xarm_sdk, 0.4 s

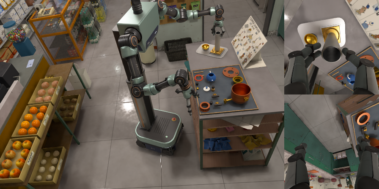R 521 -350 1143, 29 0 -96, 0 100 0, 126, tips 0 -75 146, 12 74 147, -12 74 147. L 485 588 1059, 1 0 -100, 92 -40 1, 55, tips 0 37 146, 12 -35 146, -12 -35 147. Base. Camera 809 -1277 2268, -41 58 -70, 89 40 -19
right.set_servo_cartesian([521.0, -349.7, 1142.7, 180.0, 17.0, 180.0])
right.set_gripper_position(850)
right.move_thumb(0.0, -74.9, 145.6)
right.move_index(11.5, 73.7, 146.7)
right.move_middle(-11.5, 73.7, 146.7)
left.set_servo_cartesian([485.1, 588.3, 1059.1, 179.7, -0.1, 66.3])
left.set_gripper_position(368)
left.move_thumb(0.0, 36.5, 145.7)
left.move_index(11.5, -35.2, 146.5)
left.move_middle(-11.5, -35.1, 146.6)
base.move(0.0, 0.0, 0.0)

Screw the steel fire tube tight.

right.set_servo_cartesian([521.0, -349.8, 1142.7, 180.0, 17.0, 180.0])
right.move_index(11.5, 73.6, 146.8)
right.move_middle(-11.5, 73.6, 146.8)
left.set_servo_cartesian([485.6, 588.1, 1059.2, 179.8, 0.0, 64.9])
left.set_gripper_position(292)
left.move_thumb(0.0, 29.9, 145.7)
left.move_index(11.5, -29.1, 146.5)
left.move_middle(-11.5, -28.8, 146.7)
base.move(-0.1, 0.1, 0.0)
